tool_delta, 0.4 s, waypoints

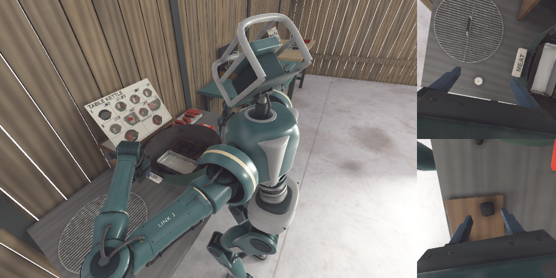R 67 745 998, -6 99 -16, -92 0 38, 64. L -319 555 459, -26 95 16, 53 0 85, 110. Base. Camera 856, -4 61 79, 100 7 0

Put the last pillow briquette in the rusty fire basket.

R484500577500500500500 L500500500 B500500500
